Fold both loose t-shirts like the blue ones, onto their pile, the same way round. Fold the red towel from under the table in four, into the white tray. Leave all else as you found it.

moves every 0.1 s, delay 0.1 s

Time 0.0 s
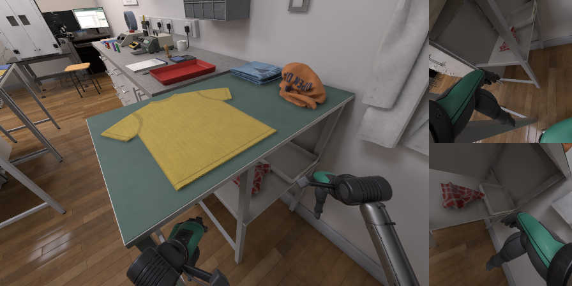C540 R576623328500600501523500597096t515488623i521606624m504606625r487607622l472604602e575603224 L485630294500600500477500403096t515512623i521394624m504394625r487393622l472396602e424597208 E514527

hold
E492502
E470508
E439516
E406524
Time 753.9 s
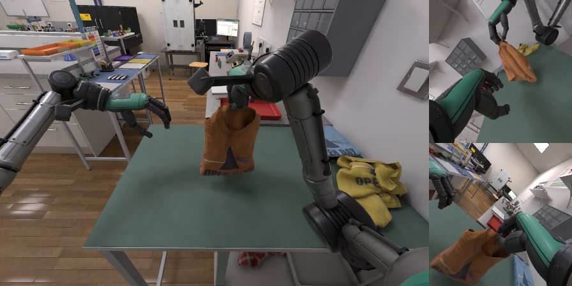C537 R517544346499590543483458589000t516548620i521560625m504556623r488554621l472556609e567581297 L463566356546588511414547481044t515483624i521424625m504424625r488423622l472421609e414563271 E486532

hold
hold
hold
hold
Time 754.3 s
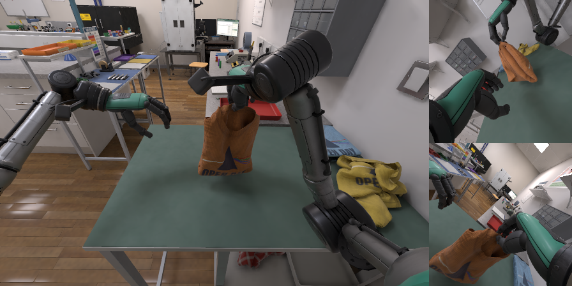C537 R517544346499590543483458589000t516548620i521560625m504556623r488554621l472556609e567581297 L463566356546588511414547481044t515483624i521424625m504424625r488423622l472421609e414563271 E486532

hold
hold
hold
hold
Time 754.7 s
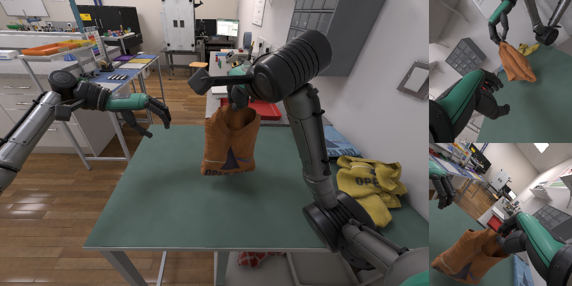C537 R517544346499590543483458589000t516548620i521560625m504556623r488554621l472556609e567581297 L463566356546588511414547481044t515483624i521424625m504424625r488423622l472421609e414563271 E486532

hold
hold
Re503497501
Re514491504
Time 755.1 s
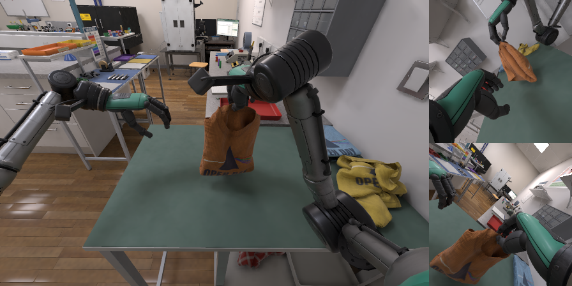C537 R517544346499590543483458589000t516548620i521560625m504556623r488554621l472556609e567581297 L463566356546588511414547481044t515483624i521424625m504424625r488423622l472421609e414563271 E486532

Re523485506
Re526482506
Re522483505
hold
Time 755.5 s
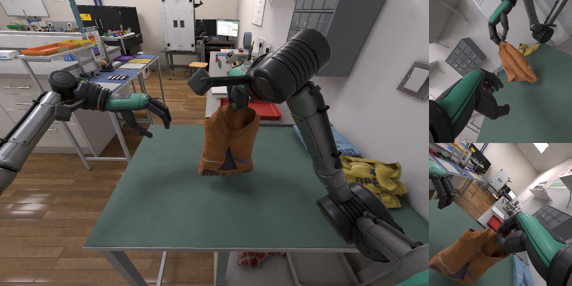C537 R517544346499590543483458589000t516548620i521560625m504556623r488554621l472556609e576576299 L463567356546588511414547481044t515483624i521424625m504424625r488423622l472421609e414563271 E486532

hold
hold
hold
hold
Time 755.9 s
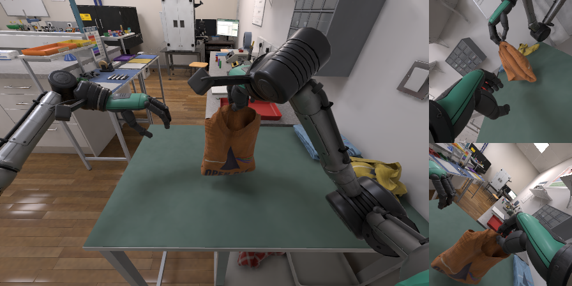C537 R517544346499590543483458589000t516548620i521560625m504556623r488554621l472556609e578574300 L463566356546588511414547481044t515483624i521424625m504424625r488423622l472421609e414563271 E486532

hold
hold
hold
hold
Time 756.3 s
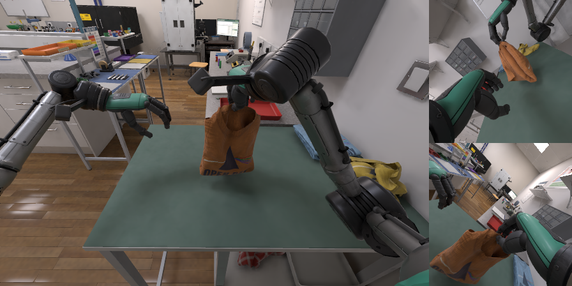C537 R517544346499590543483458589000t516548620i521560625m504556623r488554621l472556609e578574300 L463566356546588511414547481044t515483624i521424625m504424625r488423622l472421609e414563271 E486532

hold
hold
R499499499499495500500 L497501498496498500500t500503500i500497500m500497500r500497500l500497500
R499499499499491501500 L494502497493496500500
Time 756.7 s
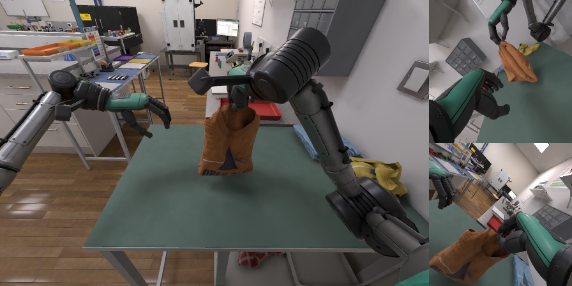C537 R517544346499590543483458589000t516548620i521560625m504556623r488554621l472556609e578574300 L463566356546588511414547481044t515483624i521424625m504424625r488423622l472421609e414563271 E486532

R499500499499490501500 L493503496492495500500
R499500499499490501500 L494503496492495500500
R499499499500489501500 L494503496492496500500
R499499498500489501500 L493503496492496500500
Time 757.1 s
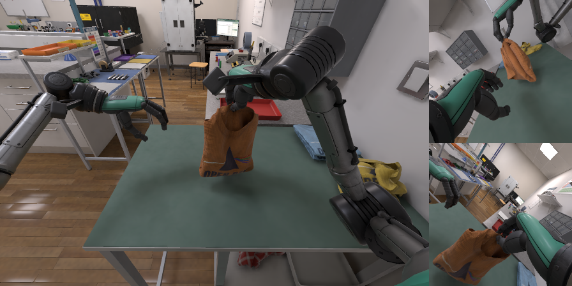C537 R516544346492591540471459586000t516548620i521560625m504556623r488554621l472556609e580576298 L461568354546589504416545470049t515485624i521421625m504421625r488420622l472418609e412563270 E486532

R499499498499490501500 L493503496491495500500
R499500499499490501500 L494503496491495499500
R499500499499489501500 L494503497492495499500
R499500499499489501500 L493503497492495500500
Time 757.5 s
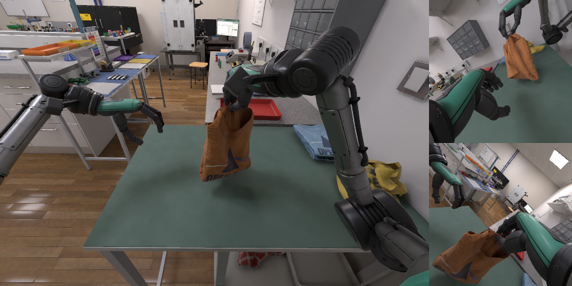C537 R515544345484591537456459580000t516548620i521560625m504556623r488554621l472556609e583578295 L457569352547588494419540457049t515485624i521421625m504421625r488420622l472418609e410563268 E486532

R499499499499490501500 L493503496492495500500
R499499499499490502500 L493503496492495500500e493497496
R498499499499490502500 L493502496492495500500
R499500499499490501500 L494502496492496500500
